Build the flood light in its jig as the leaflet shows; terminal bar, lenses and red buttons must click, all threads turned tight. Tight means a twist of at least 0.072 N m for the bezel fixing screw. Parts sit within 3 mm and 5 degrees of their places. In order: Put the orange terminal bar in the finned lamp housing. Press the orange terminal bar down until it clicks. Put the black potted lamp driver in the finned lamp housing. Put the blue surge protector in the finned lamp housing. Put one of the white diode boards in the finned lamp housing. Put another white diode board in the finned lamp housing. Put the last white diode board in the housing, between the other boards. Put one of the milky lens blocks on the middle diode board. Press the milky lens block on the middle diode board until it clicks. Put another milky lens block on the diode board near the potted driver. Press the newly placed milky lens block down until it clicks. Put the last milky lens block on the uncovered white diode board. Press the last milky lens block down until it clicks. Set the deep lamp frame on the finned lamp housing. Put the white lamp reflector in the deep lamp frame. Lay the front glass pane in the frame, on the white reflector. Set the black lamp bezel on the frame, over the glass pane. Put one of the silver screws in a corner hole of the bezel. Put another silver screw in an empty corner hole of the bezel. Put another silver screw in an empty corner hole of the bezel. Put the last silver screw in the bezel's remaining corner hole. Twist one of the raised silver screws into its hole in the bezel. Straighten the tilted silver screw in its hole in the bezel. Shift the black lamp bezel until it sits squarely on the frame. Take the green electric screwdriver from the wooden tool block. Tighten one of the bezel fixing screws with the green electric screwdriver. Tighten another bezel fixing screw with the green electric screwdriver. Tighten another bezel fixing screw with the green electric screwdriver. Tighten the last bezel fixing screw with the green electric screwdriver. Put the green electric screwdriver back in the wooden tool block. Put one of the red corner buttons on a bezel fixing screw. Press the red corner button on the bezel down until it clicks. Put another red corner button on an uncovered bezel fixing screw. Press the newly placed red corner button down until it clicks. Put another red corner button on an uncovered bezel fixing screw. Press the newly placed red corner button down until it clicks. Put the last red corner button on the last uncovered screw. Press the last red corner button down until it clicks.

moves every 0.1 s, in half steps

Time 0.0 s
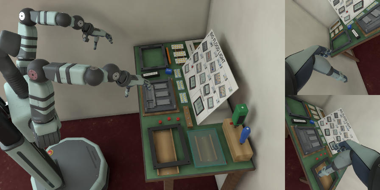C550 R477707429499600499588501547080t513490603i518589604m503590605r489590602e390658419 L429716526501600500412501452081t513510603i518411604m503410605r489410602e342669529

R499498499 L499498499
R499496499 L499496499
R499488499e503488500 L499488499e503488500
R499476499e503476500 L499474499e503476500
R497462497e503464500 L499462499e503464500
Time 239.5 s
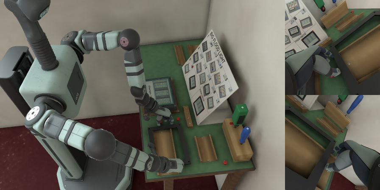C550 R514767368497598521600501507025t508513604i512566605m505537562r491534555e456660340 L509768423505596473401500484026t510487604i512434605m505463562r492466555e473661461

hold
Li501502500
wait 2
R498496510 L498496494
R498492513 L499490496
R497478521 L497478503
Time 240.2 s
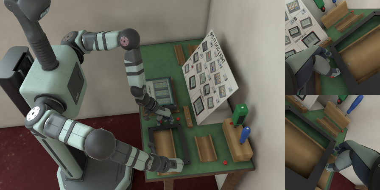C550 R514767368497598521600502506025t508513604i512566605m505537561r491534554e456660340 L510767423504596473401500484026t508487604i512434605m505463561r492466554e473661461

R495460534 L496462517
R492448558 L493450541
R491444580503500497500 L490444565
R488444598 L489444582
R488446607503500500500 L490446589500502500500
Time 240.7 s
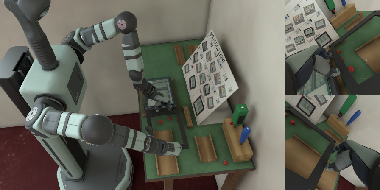C550 R512754383498598521600501506025t508513604i512565605m505537561r491534554e455650347 L508755438505596473401500484026t508487604i512434605m505463561r492466554e471648473

R486450608 L490450592
R485454610504500502500 L489454593
R485464612 L487464594
R486474617504502499500e514490573 L487474597499502499500
R486490620 L490488600
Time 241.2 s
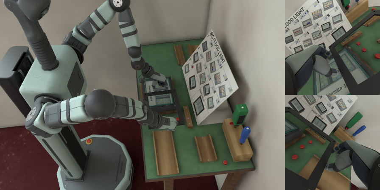C550 R509746409498597522600501504025t508513604i512565605m505537561r491534554e457642363 L506746464505597474401501485026t508487604i511434605m505463561r492466554e464638498

R484502618 L490500600500502500500
R484514618503500500500 L488514598
R483522617 L489520596500502500500
R483526611506500500500 L489522590
R484524602 L489522582
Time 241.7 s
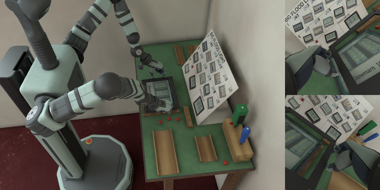C550 R506751436498597523600501504025t507513604i512565605m505537561r491534554e461647385 L503751491504597475401501486026t508487604i511434605m505463561r492466554e455643524

R487520581 L491520562499502499500
R489518560503500500500e511536536 L495516539e481526539
R492514534e512534511 L496512514
R495512518e513530499 L497510497
R495506510
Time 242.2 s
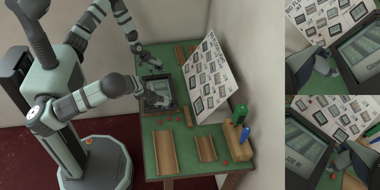C550 R505756445498597523600501503025t507513604i511565605m505537561r491534554e463655391 L503756500504597476401501486026t508487604i511434605m505463561r492466554e450648533

R497502508
hold
L498498491
hold
hold
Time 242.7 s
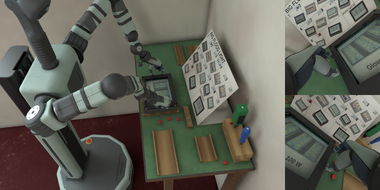C550 R505756445498597523600501504025t508513604i511565605m505537561r491534554e464655391 L502756500504597476401501486026t508487604i511434605m505463561r492466554e450649533

hold
R493500504507500499500 L497496484501502499500
R490502501509502498500 L497496481504504499500
R493506501 L497496481
R496506504
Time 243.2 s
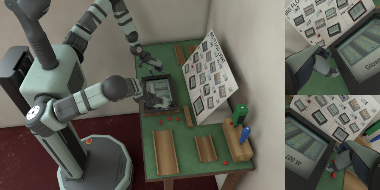C550 R504757444499597526600500502025t507513604i511565605m505537561r491534554e464656390 L502756499504598478401502487026t508487604i511434605m505463561r492466554e452648532

R497504508 L498498489
R495502510 L496500490
hold
L498498489
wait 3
R495502507504498502500 L498498489500500500500
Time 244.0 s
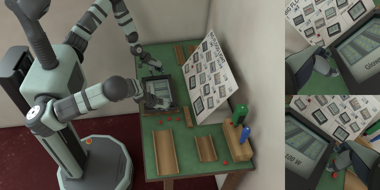C550 R504758444499597526600500502025t507513604i512565605m505537561r491534554e464657390 L502757499504598478401502487026t508487604i511434605m505463561r492466554e452649532

R495506507 L497500487
R495506507 L497500487
L498502489
R495500510 L496502490
R495502510
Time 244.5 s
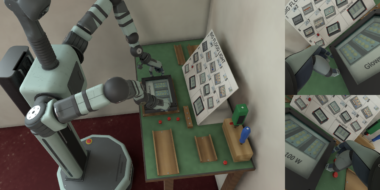C550 R504760444498596526600501503025t508513604i511565605m505537561r491534554e465658390 L502758499504598479401502487026t508487604i511434605m505463561r492466554e453650531

L498498489
L498498489
hold
hold
R496498504 L496498493
R496498501 L497498497
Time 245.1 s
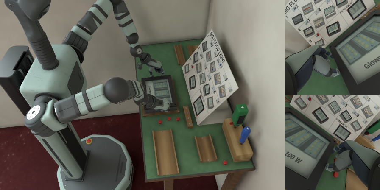C550 R504760443498596527600501503025t508513604i512565605m505537561r491534554e465659389 L502758499504598479401502487026t508487604i511434605m505463561r492466554e453650532

R497498500 L497498500
R497498497 L497500500
R499498493 L497498503
R499498490t503501500 L497496505t503498500
R499494490 L497492505
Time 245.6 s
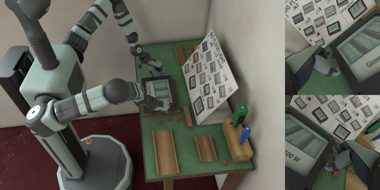C550 R504760442498596527600501503024t511514604i513564605m505537561r491534554e465658388 L502758500504598478401502487025t511487604i513435605m505463561r492466554e452650533

R499488490m500500501r500500501 L497488505i500501500
R499478490 L497480505
R499478493 L497478505m500500501r500500501
R497486497
hold
